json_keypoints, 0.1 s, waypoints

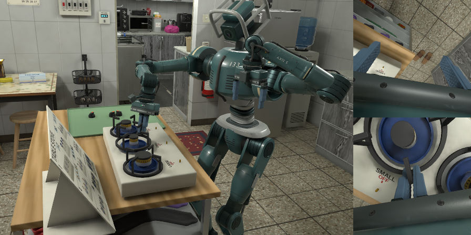R 538 -46 120, 23 10 -97, 43 -90 1, 6. L 290 284 297, 0 0 -100, 1 100 0, 110. Base. Camera 1191 970 632, -60 -72 -35, -78 62 4
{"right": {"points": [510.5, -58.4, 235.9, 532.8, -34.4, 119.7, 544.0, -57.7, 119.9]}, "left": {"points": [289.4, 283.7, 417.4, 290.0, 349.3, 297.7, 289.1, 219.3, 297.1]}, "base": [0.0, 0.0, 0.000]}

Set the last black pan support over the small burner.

{"right": {"points": [509.6, -58.9, 237.8, 533.7, -37.2, 121.8, 542.4, -55.2, 122.0]}, "left": {"points": [289.8, 283.8, 417.3, 289.7, 348.5, 297.2, 289.8, 218.5, 297.5]}, "base": [-0.2, -0.5, 0.000]}
